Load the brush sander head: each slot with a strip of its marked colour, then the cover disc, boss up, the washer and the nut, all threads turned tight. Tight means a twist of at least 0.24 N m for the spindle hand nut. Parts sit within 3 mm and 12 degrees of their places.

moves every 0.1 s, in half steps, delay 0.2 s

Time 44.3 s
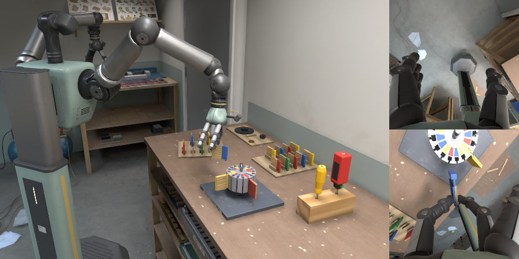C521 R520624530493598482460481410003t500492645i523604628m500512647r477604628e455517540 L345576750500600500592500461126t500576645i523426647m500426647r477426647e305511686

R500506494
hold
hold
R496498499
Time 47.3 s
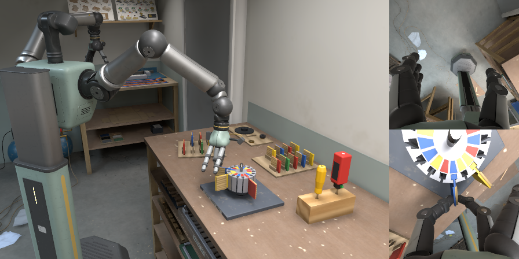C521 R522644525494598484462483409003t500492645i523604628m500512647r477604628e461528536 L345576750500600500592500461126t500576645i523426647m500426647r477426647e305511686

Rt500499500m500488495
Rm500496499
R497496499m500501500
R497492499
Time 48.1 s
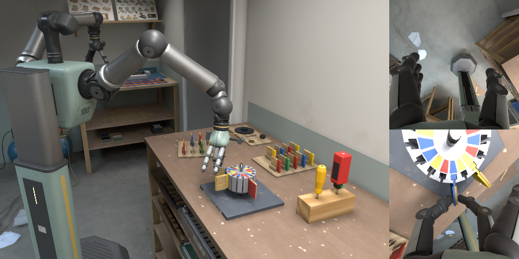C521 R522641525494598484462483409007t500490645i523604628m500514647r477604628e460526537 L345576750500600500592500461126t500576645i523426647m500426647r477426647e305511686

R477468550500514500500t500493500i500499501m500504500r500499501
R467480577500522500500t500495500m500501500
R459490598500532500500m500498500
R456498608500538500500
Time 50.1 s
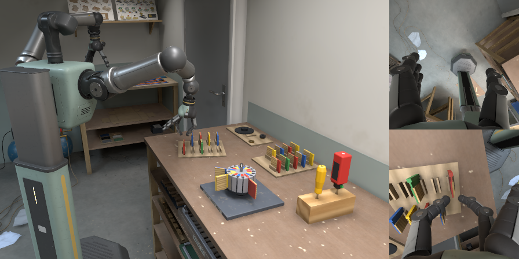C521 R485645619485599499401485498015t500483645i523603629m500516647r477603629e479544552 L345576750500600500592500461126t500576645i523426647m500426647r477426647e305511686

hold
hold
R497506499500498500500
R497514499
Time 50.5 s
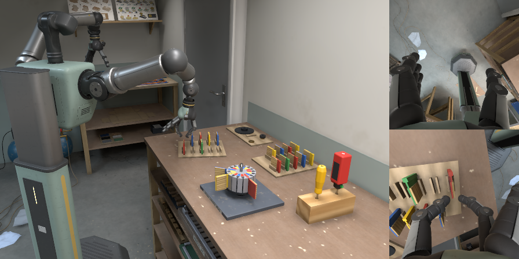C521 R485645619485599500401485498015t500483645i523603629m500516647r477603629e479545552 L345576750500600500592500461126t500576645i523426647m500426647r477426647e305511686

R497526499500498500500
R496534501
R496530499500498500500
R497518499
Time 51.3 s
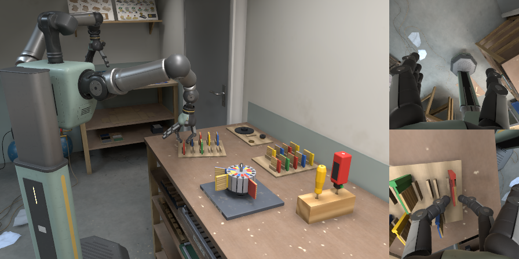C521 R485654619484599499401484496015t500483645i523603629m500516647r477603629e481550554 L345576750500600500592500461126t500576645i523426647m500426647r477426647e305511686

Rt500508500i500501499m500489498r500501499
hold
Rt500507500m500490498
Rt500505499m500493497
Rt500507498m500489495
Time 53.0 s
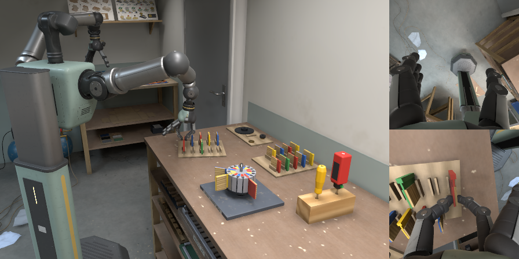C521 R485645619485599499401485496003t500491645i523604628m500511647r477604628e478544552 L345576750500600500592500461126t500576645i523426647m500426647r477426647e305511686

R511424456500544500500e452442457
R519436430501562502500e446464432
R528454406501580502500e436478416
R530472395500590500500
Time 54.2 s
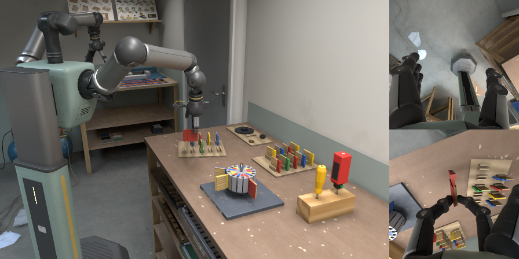C521 R500623573500599517503483598003t500491645i523604628m500511647r477604628e441533514 L345576750500600500592500461126t500576645i523426647m500426647r477426647e305511686

R523498418500596500500
R523498418500596500500e475500487
R525498416500596500500e480496492
R526498413500594500500e489504493
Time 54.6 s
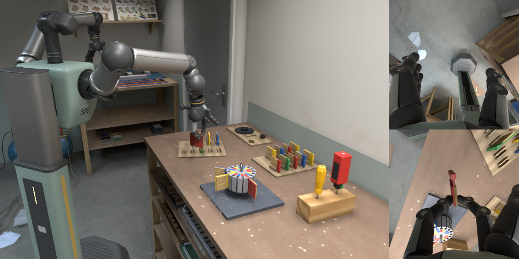C521 R507623552512598513574482565003t500491645i523604628m500511647r477604628e433535508 L345576750500600500592500461126t500576645i523426647m500426647r477426647e305511686

R527498411500596500500
R528498406497596499500
R530498401497596499500
R535498396499594498500
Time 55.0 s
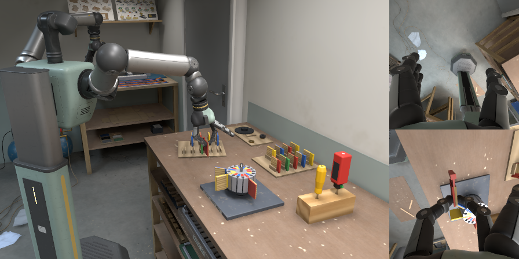C521 R513623536517598504598482510003t500491645i523604628m500511647r477604628e432536507 L345576750500600500592500461126t500576645i523426647m500426647r477426647e305511686

R536498393499588498500
R533500396498574501500
R527502411498554501500
R522506427499534498500
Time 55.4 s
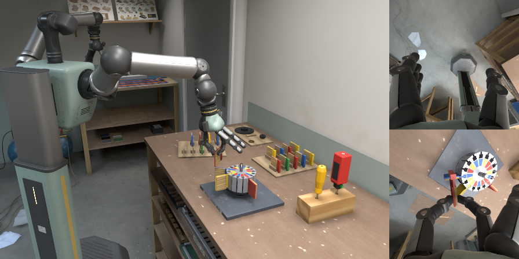C521 R521623513516598492583482447003t500491645i523604628m500511647r477604628e438539509 L345576750500600500592500461126t500576645i523426647m500426647r477426647e305511686

R512510454499514498500
R505510477
R499506492
hold
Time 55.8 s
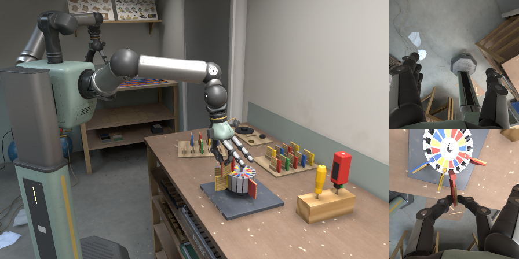C521 R525626499514598488569482430003t500491645i523604628m500511647r477604628e442541510 L345576750500600500592500461126t500576645i523426647m500426647r477426647e305511686

R498498501
hold
hold
hold
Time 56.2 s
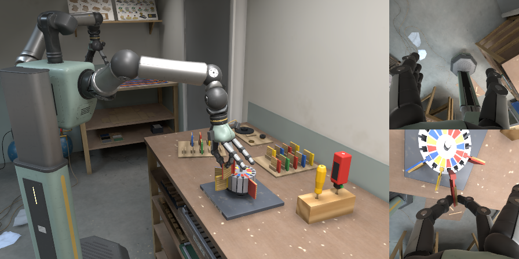C521 R526626499514598488570482431003t500491645i523604628m500511647r477604628e442541510 L345576750500600500592500461126t500576645i523426647m500426647r477426647e305511686

R498500501503502501500
R500502500
R500502500503500503500
R500500500
R500500500503500501500
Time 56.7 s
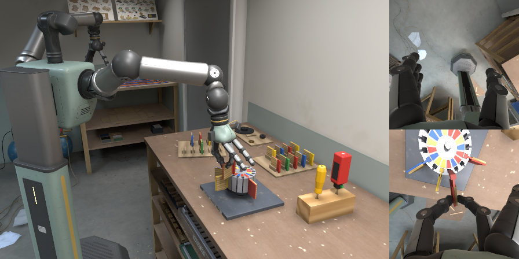C521 R526627499512599490569484430003t500491645i523604628m500511647r477604628e443542510 L345576750500600500592500461126t500576645i523426647m500426647r477426647e305511686

R497502499
R497504499
R497508499
R497510499
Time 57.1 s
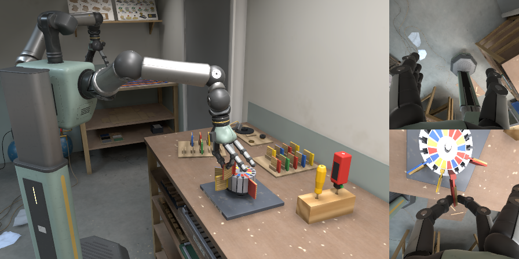C521 R526628500512599491570485430003t500491645i523604628m500511647r477604628e444542511 L345576750500600500592500461126t500576645i523426647m500426647r477426647e305511686

R497510499
R498508501
hold
R496500499
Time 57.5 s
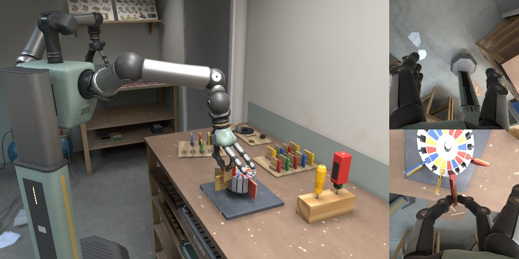C521 R526630500512599491570485430003t500491645i523604628m500511647r477604628e444543510 L345576750500600500592500461126t500576645i523426647m500426647r477426647e305511686

hold
hold
R497506499
R497516499
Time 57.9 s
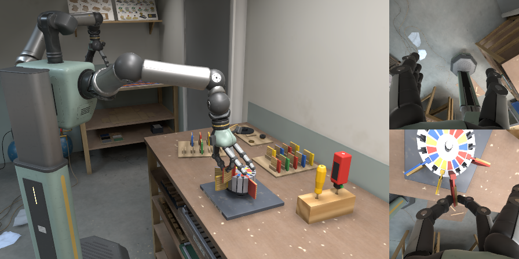C521 R526630500512599491569485430003t500491645i523604628m500511647r477604628e444544510 L345576750500600500592500461126t500576645i523426647m500426647r477426647e305511686

R497530499
R497538499
R497542499
R496536499
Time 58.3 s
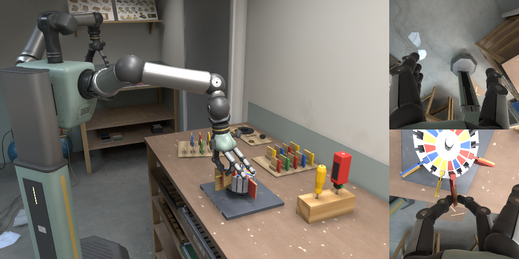C521 R526636499512599490569485430003t500491645i523604628m500511647r477604628e445547509 L345576750500600500592500461126t500576645i523426647m500426647r477426647e305511686

R496526499
R496518499
R498508501
hold
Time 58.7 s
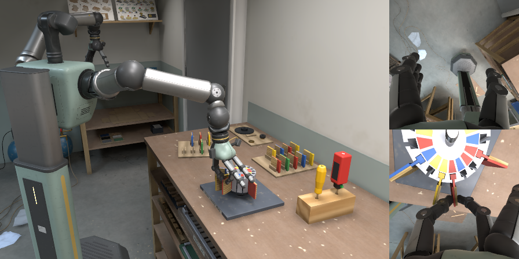C521 R526643499512599491570485430003t500491645i523604628m500511647r477604628e445550508 L345576750500600500592500461126t500576645i523426647m500426647r477426647e305511686

hold
Rt500499500m500495498
Rt500499500m500498499
R497496499m500499500
R497492499m500501500
R497482499t500500499
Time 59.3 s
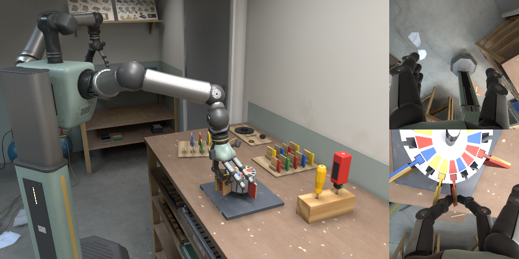C521 R526643499512599490569485430005t500489646i523604628m500512647r477604628e446550509 L345576750500600500592500461126t500576645i523426647m500426647r477426647e305511686

R498470501m500501500
R497456511500490500500t500497500m500503500
R496450527500478500500t500493500m500505500
R496456558500460500500t500494500i500499501m500504500r500499501
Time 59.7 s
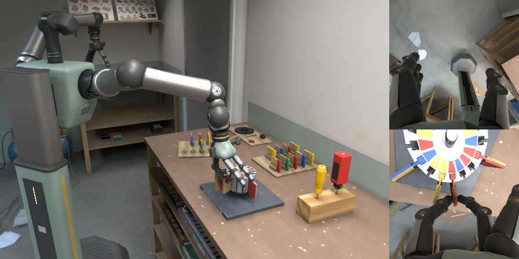C521 R526639500512599491570485430007t500488645i523604628m500513647r477604628e445547509 L345576750500600500592500461126t500576645i523426647m500426647r477426647e305511686

R498468589501444502500t500496500m500501500
R499484612501428502500
R502496620500414500500
R502502620500406500500
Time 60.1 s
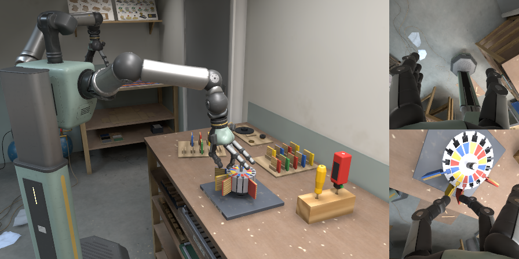C521 R526631518514599496593486465016t500483645i523603629m500516647r477603629e444541511 L345576750500600500592500461126t500576645i523426647m500426647r477426647e305511686

R501504616500404500500
R501504609502402499500
R500504608502400499500
R500504601502402499500
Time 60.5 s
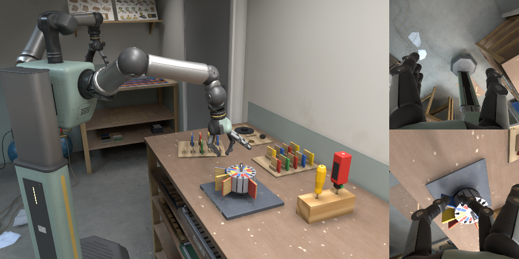C521 R527632541514599504595486526016t500483645i523603629m500516647r477603629e449539516 L345576750500600500592500461126t500576645i523426647m500426647r477426647e305511686

R502504601500400500500
R504502600499400498500
R503502602502400499500
R502502601502400499500
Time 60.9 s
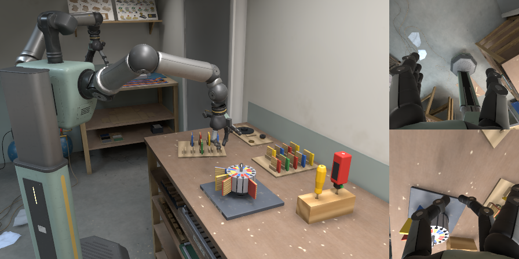C521 R528634567506599512544486589016t500483645i523603629m500516647r477603629e458537525 L345576750500600500592500461126t500576645i523426647m500426647r477426647e305511686

R502504601499402498500
R503504602499402498500
R501504603502404499500
R501502592502416499500
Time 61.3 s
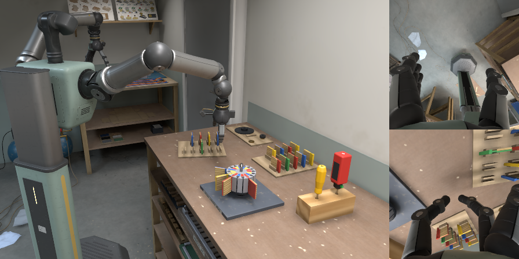C521 R528635587497599513481487597016t500483645i523603629m500516647r477603629e470538540 L345576750500600500592500461126t500576645i523426647m500426647r477426647e304511686

R500502582502428499500
R499502578499432498500
R498502583501434497500
R498502587502436499500
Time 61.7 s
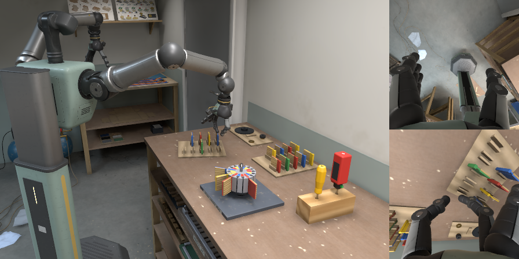C521 R528636606490599510430486570016t500483645i523603629m500516647r477603629e478538558 L345576750500600500592500461126t500576645i523426647m500426647r477426647e304511686

R499504591500436500500
R498508602500434500500
R498514613502436499500
R497522604502450499500
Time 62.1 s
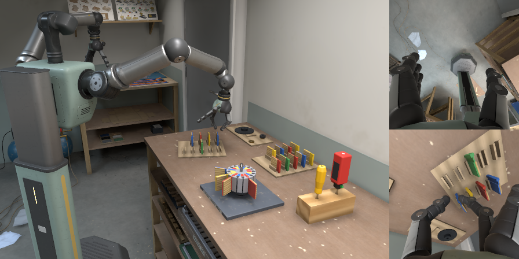C521 R529638628486599503404486522016t500483645i523603629m500516647r477603629e479535582 L345576750500600500592500461126t500576645i523426647m500426647r477426647e304511686

R498528581502470499500
R498528543502488499500
R496524514
R497512499
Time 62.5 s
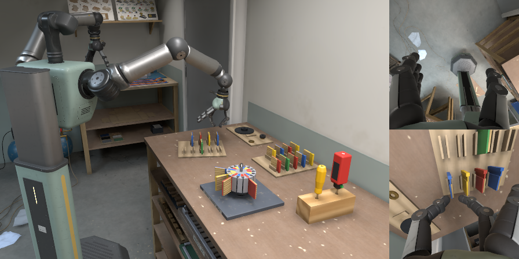C521 R529643645486599500401486497016t500483645i523603629m500516647r477603629e479539601 L345576751500600500592500461126t500576645i523426647m500426647r477426647e304511686

R497502497500500500500
hold
hold
R497504499
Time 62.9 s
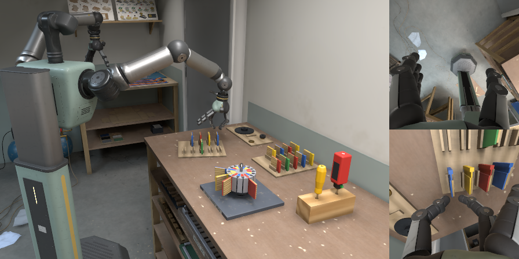C521 R529645646486599500401486496016t500483645i523603629m500516647r477603629e479541602 L345576750500600500592500461126t500576645i523426647m500426647r477426647e304511686

R499514496
R500526494
R500532494
R499528496
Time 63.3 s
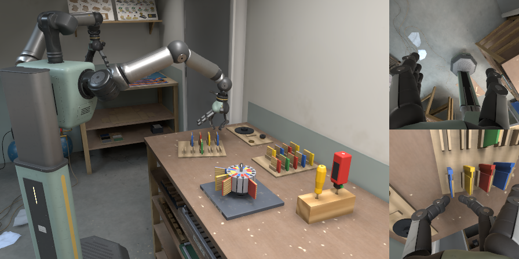C521 R529648646486599500401486497016t500483645i523603629m500516647r477603629e480543602 L345576750500600500592500461126t500576645i523426647m500426647r477426647e304511686

R496518499
R496508501
hold
hold
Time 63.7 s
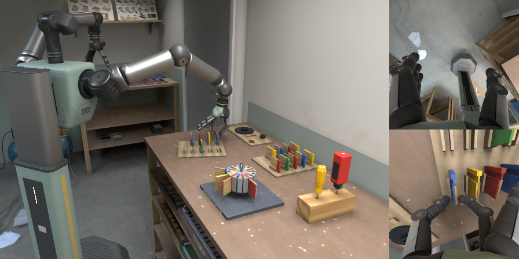C521 R529654645486599500401486497016t500483645i523603629m500516647r477603629e481545602 L345576750500600500592500461126t500576645i523426647m500426647r477426647e304511686

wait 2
Rt500508500i500501499m500491499r500501499
Rm500490498
Rm500490498
Rm500493497
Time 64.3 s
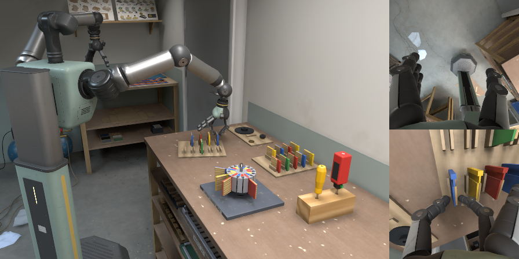C521 R530654645486599500401486497006t500487645i523603629m500511646r477603629e481546602 L345576750500600500592500461126t500576645i523426647m500426647r477426647e304511686

Rt500506498m500488495
Rt500508497m500487494
Rt500511496m500487494
Rt500513495m500487494
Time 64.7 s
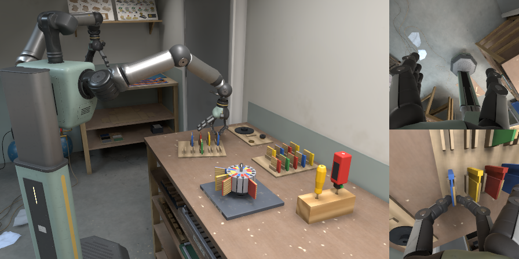C521 R530654645486599500401486497004t500488646i523604628m500509646r477604628e481545602 L345576750500600500592500461126t500576645i523426647m500426647r477426647e304511686

Rt500514494
Rt500515493
hold
hold
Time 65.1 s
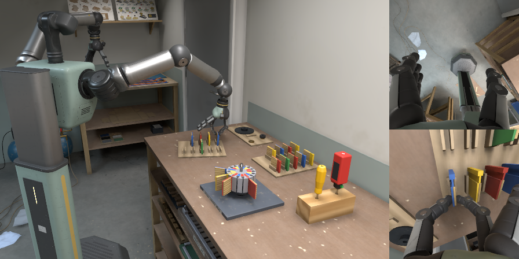C521 R530654645486599500401486497003t500490645i523604628m500510646r477604628e481545602 L345576750500600500592500461126t500576645i523426647m500426647r477426647e304511686

hold
R497482499
R497466497
R497438497
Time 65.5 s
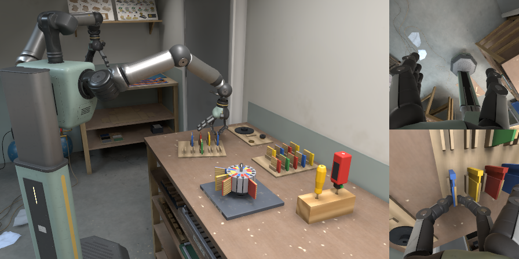C521 R529654645486599500401486497003t500491645i523604628m500511646r477604628e480545602 L345576750500600500592500461126t500576645i523426647m500426647r477426647e304511686

R497416497500502500500
R496404489500512500500
R496406474500524500500
R498416444500540500500e495468441
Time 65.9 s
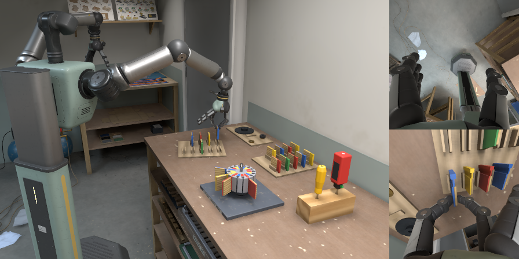C521 R530637645486599501401486500003t500491645i523604628m500511646r477604628e477536599 L345576750500600500592500461126t500576645i523426647m500426647r477426647e304511686

R502432411500554500500
R502452387500566500500
R501468377498574501500
R498482380498576501500e495514384
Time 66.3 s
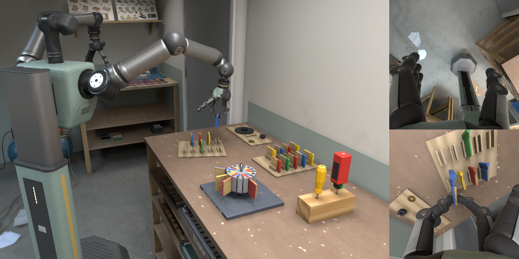C521 R530623631487599506406486531003t500491645i523604628m500511646r477604628e477530579 L345576750500600500592500461126t500576645i523426647m500426647r477426647e304511686

R498488387498576501500e482504394
R498492387498580501500e466490406
R496492381498588501500e451474415
R497490377500594500500e447480417
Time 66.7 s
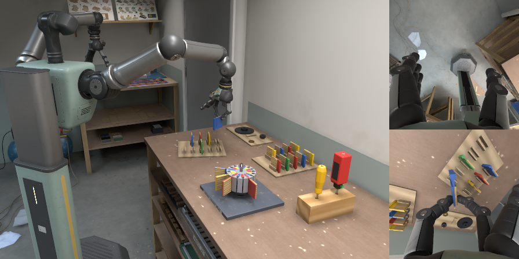C521 R531620604492599512444485581003t500491645i523604628m500511646r477604628e473531553 L345576750500600500592500461126t500576645i523426647m500426647r477426647e304511686

R497490372501598502500e450498413
R496492375501600502500
R497494377500600500500
R497494379500600500500
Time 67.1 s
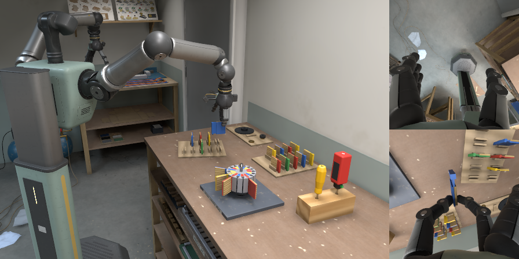C521 R531618577502599515512484598003t500491645i523604628m500511646r477604628e461530534 L345576750500600500592500461126t500576645i523426647m500426647r477426647e304511686

R497492379501600502500
R497490377499598503500e462504462
R497490372498598501500e463498470
R497490372500594500500e471502476
